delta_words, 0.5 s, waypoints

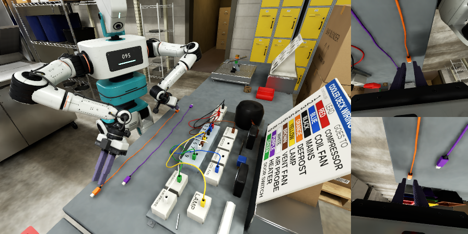R -314 551 407, -34 71 -62, 88 0 -48, 23. L -20 551 943, 33 71 63, -88 0 47, 23. Base. Camera 599, -2 55 83, 100 3 0

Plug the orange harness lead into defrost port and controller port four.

R left 8 down 29 near 14 tipaway 0 L right 8 down 28 away 15
